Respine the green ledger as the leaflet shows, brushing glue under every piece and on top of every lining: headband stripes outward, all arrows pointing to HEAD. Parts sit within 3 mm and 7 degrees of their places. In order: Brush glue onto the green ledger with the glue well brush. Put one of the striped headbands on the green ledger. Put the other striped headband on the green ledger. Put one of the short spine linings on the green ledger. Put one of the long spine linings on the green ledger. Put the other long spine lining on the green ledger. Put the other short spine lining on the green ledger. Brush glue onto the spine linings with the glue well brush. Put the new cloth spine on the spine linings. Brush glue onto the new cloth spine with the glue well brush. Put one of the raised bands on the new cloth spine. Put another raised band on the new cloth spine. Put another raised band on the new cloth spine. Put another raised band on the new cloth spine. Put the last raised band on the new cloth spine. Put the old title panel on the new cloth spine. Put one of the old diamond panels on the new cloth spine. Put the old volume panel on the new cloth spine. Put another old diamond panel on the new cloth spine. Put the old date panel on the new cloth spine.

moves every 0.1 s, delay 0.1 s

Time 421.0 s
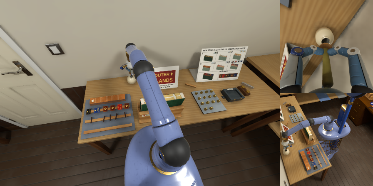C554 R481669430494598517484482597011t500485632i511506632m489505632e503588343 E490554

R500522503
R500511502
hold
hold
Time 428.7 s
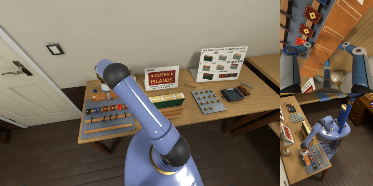C554 R443674375499600500484500599065t500455647i532522646m468522646e479570318 E490554

R549469490
R549469490
R549469491
R549469491
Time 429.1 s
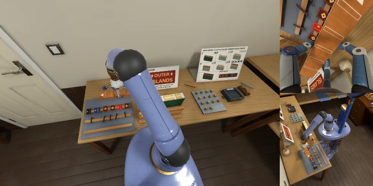C554 R463661371499600501483499599065t500455647i532522646m468522646e492554312 E490554

R549470491
R549470491
R549470491
R550471491
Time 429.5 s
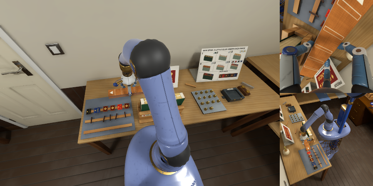C554 R483649367499600501483499599065t500455647i532522646m468522646e505543304 E490554

R551473490
R553478490
R555483490
R556489490
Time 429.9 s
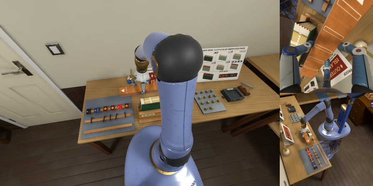C554 R504639363499600501483499599065t500455647i532522646m468522646e517536295 E490554

R556493490
R554496490
R550498491
R535505493
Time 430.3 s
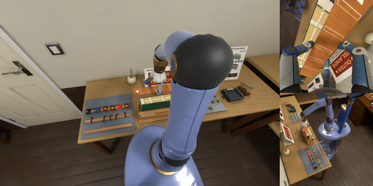C554 R527636359499600500483500599065t500455647i532522646m468522646e525533289 E490554

R519511496
R507509499
hold
hold
